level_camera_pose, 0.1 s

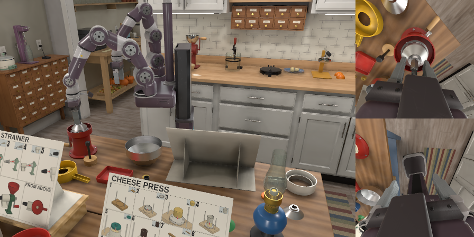R -383 482 1721, 0 100 0, 9 0 100, 94. L -554 605 1372, 1 100 1, -18 0 98, 47. Base. Camera 1588, -1 40 91, 100 1 0
R404620680500600500509500600094 L361651593501600501482500598047 B500500500

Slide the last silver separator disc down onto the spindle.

L361644593
